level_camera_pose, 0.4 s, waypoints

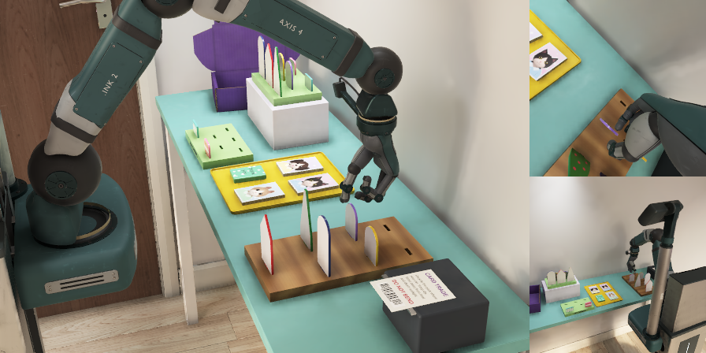R 129 621 1120, -58 80 -18, 76 60 24, 4, tips 10 31 122, 18 57 108, 6 44 74. Base. Camera 714, -2 45 89, 100 4 0
R532655530442580482576560524004t500500500i500500500m500500500 B500500500

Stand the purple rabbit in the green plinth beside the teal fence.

R532663530442580482576560524004
